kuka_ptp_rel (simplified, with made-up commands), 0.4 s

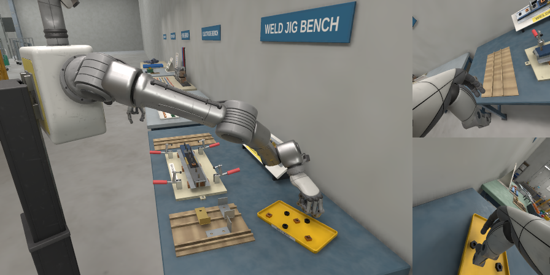R joints 54 52 -90 60 60 -77 139, 641 -574 39, 0 -1 -100, -26 -97 1, 13, tips 16 30 122, 17 72 124, 7 47 80, -11 43 71. L joints -9 82 -20 122 35 -45 57, 493 500 186, 0 0 -100, -100 -8 0, 50, tips 13 -18 134, 26 -83 136, 7 -84 136, -11 -44 71. Torso joints 915. Base. Camera -136 -964 649, 58 73 -36, 77 -63 -3

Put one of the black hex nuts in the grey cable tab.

R: PTP_REL {A1 -1.82, A2 -3.22, A3 0.13, A4 -5.26, A5 -0.27, A6 2.71, A7 -1.13}
R: GRIP(13.0)
L: PTP_REL {A1 0.05, A2 -0.01, A3 -0.04, A4 -0.04, A5 0.03, A6 0.00, A7 -0.03}
L: GRIP(49.5)
